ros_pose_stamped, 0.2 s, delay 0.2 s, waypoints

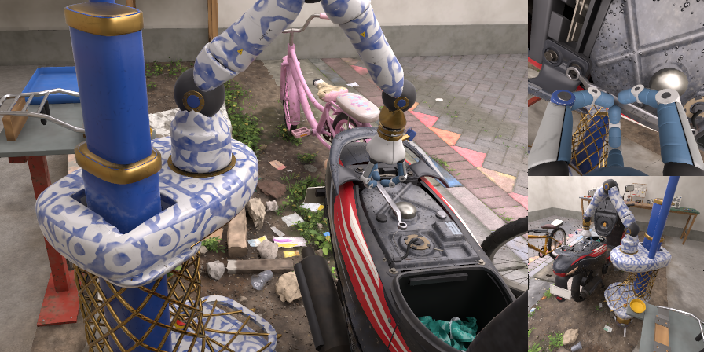R 364 -309 59, 9 11 -99, -64 -75 -15, 10, tips 0 -12 129, 13 5 133, -13 5 132. Base. Camera -696 -799 705, 68 55 -49, 64 -77 3
pose: {position: {x: 0.3635, y: -0.3089, z: 0.0592}, orientation: {x: -0.935, y: 0.345, z: -0.024, w: 0.070}}
gripper: {position: 0.0100}
thumb: {thumb_x: 0.0000, thumb_y: -0.0116, thumb_z: 0.1291}
index: {index_x: 0.0126, index_y: 0.0046, index_z: 0.1328}
middle: {middle_x: -0.0130, middle_y: 0.0051, middle_z: 0.1324}
base: {forward: 0.0000, left: 0.0000, turn_left: 0.000}

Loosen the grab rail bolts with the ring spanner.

pose: {position: {x: 0.3659, y: -0.3061, z: 0.0595}, orientation: {x: -0.936, y: 0.346, z: -0.024, w: 0.069}}
gripper: {position: 0.0000}
thumb: {thumb_x: 0.0000, thumb_y: -0.0130, thumb_z: 0.1305}
index: {index_x: 0.0073, index_y: 0.0041, index_z: 0.1294}
middle: {middle_x: -0.0078, middle_y: 0.0046, middle_z: 0.1291}
base: {forward: 0.0003, left: -0.0001, turn_left: 0.001}
